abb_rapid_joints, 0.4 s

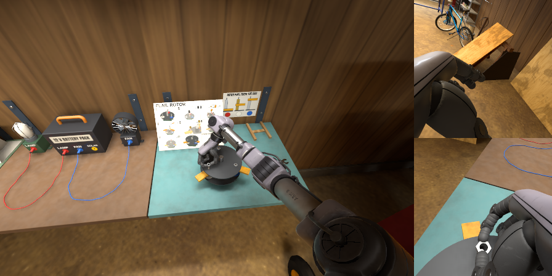R joints 32 43 55 74 -96 -46, 468 -511 141, -35 28 -89, 79 60 -12, 5, tips 15 31 108, 22 57 110, 5 45 62, -12 42 56, -28 40 51. L joints 46 6 103 -55 -106 98, 538 459 521, 71 41 -57, 50 -87 0, 96, tips 15 12 123, 26 -105 124, 5 -106 125, -16 -106 122, -40 -102 103. Torso joints 577. Base. Head -58 45. Camera 203 -69 853, 37 -60 -71, -85 -53 0
T_ROB_R: MoveAbsJ [32.1,42.7,54.9,73.6,-96.3,-46.4], vmax, fine, tool0;
T_ROB_R: g_MoveTo 4.9;
T_ROB_R: Set_thumb [14.9,31.2,107.9];
T_ROB_R: Set_index [21.8,57.4,109.8];
T_ROB_R: Set_middle [5.0,44.7,62.4];
T_ROB_R: Set_ring [-11.7,42.4,55.8];
T_ROB_R: Set_little [-27.7,39.8,50.9];
T_ROB_L: MoveAbsJ [45.9,6.0,103.3,-55.3,-106.0,98.4], vmax, fine, tool0;
T_ROB_L: g_MoveTo 96.0;
T_ROB_L: Set_thumb [15.0,12.0,123.1];
T_ROB_L: Set_index [25.9,-105.4,124.4];
T_ROB_L: Set_middle [5.0,-106.2,125.3];
T_ROB_L: Set_ring [-16.1,-106.4,121.7];
T_ROB_L: Set_little [-39.7,-102.0,103.2];
Set_torso [576.9];
Set_base [0.0,0.0,0.0];
Set_head [-58.2,44.9];

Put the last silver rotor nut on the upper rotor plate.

T_ROB_R: MoveAbsJ [31.5,42.9,54.1,75.2,-95.2,-48.6], vmax, fine, tool0;
T_ROB_R: g_MoveTo 0.0;
T_ROB_R: Set_thumb [16.2,38.9,105.4];
T_ROB_R: Set_index [20.8,49.6,105.2];
T_ROB_R: Set_ring [-11.6,42.5,55.7];
T_ROB_R: Set_little [-27.5,39.9,50.8];
T_ROB_L: Set_thumb [15.0,11.9,123.1];
Set_base [0.0,0.1,0.0];
